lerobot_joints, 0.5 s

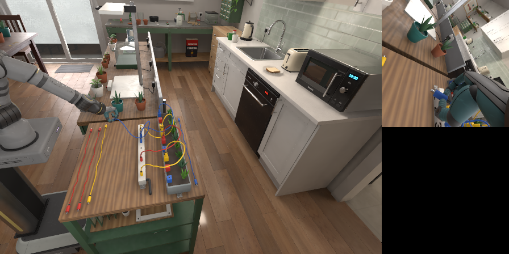R joints 34 20 38 124 -104 -13 55, 490 83 932, 21 -6 -98, 66 75 10, 2, tips 15 28 90, 15 47 91, 5 37 53. Torso joints 563. Base. Camera 665 -833 1595, 22 75 -63, 97 -24 6
{"j1.pos": 34.5, "j2.pos": 20.4, "j3.pos": 38.1, "j4.pos": 124.1, "j5.pos": -104.2, "j6.pos": -13.3, "j7.pos": 54.8, "grip.pos": 2, "thumb_x.pos": 14.9, "thumb_y.pos": 28.1, "thumb_z.pos": 89.6, "index_x.pos": 15.4, "index_y.pos": 47.4, "index_z.pos": 91.1, "middle_x.pos": 5.4, "middle_y.pos": 37.3, "middle_z.pos": 53.2, "t1.pos": 563.2, "forward.pos": 0.0, "left.pos": 0.0, "turn_left.pos": 0.0}

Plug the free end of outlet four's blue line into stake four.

{"j1.pos": 21.9, "j2.pos": 17.2, "j3.pos": 19.1, "j4.pos": 124.9, "j5.pos": -41.4, "j6.pos": -22.2, "j7.pos": -30.5, "grip.pos": 0, "thumb_x.pos": 16.7, "thumb_y.pos": 40.8, "thumb_z.pos": 83.2, "index_x.pos": 18.5, "index_y.pos": 35.6, "index_z.pos": 84.4, "middle_x.pos": 5.3, "middle_y.pos": 37.2, "middle_z.pos": 53.2, "t1.pos": 562.7, "forward.pos": 0.0, "left.pos": 0.1, "turn_left.pos": 0.0}
